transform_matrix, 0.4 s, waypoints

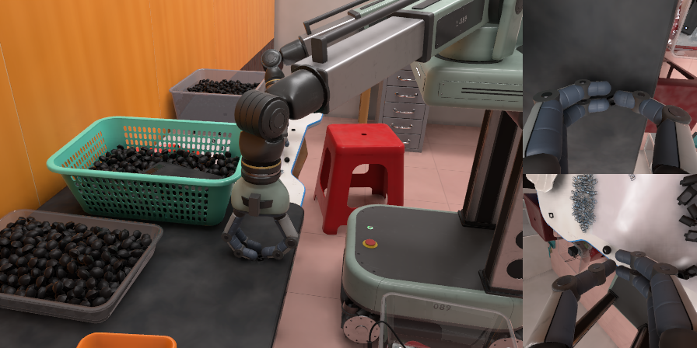R 487 122 50, -25 58 -78, 31 -71 -63, 0, tips 0 -1 141, 12 15 146, -12 15 146. L 430 724 87, 2 1 -100, -100 5 -2, 3, tips 0 13 129, 12 -7 130, -12 -8 130. Camera 303 1322 540, 18 -88 -44, -98 -20 0
right matrix: 0.915 0.315 -0.253 0.487 0.403 -0.709 0.579 0.122 0.003 -0.632 -0.775 0.050; gripper: 0.000; thumb: 0.000 -0.001 0.141; index: 0.012 0.015 0.146; middle: -0.012 0.015 0.146
left matrix: -0.047 -0.999 0.016 0.430 -0.999 0.047 0.010 0.724 -0.011 -0.015 -1.000 0.087; gripper: 0.003; thumb: 0.000 0.013 0.129; index: 0.012 -0.007 0.130; middle: -0.012 -0.008 0.130

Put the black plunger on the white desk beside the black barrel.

right matrix: 0.915 0.314 -0.253 0.487 0.403 -0.709 0.579 0.122 0.003 -0.631 -0.775 0.050; thumb: 0.000 0.000 0.141
left matrix: -0.046 -0.999 0.015 0.430 -0.999 0.047 0.010 0.725 -0.011 -0.015 -1.000 0.101; thumb: 0.000 0.012 0.128; middle: -0.012 -0.008 0.131
